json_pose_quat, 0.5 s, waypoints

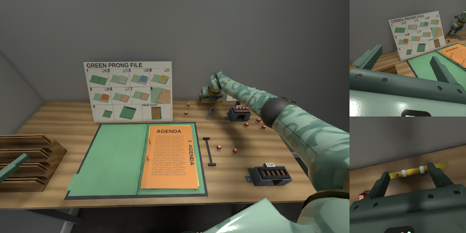R 673 -460 28, 45 -18 -87, -35 -94 1, 86. L 488 321 233, 75 -65 -7, -63 -69 -35, 110. Base. Head -22 46. Camera 144 -30 546, 65 -26 -72, -37 -93 0
{"right": {"position": [0.673, -0.460, 0.028], "rotation": [0.050, 0.953, -0.169, 0.248], "gripper": 0.086}, "left": {"position": [0.488, 0.321, 0.233], "rotation": [0.121, 0.630, -0.373, 0.671], "gripper": 0.110}, "base": [0.000, 0.000, 0.000], "head": [-0.381, 0.799]}

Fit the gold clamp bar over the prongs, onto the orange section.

{"right": {"position": [0.673, -0.463, 0.013], "rotation": [0.052, 0.952, -0.169, 0.250]}, "left": {"position": [0.487, 0.321, 0.233], "rotation": [0.121, 0.629, -0.373, 0.671]}}
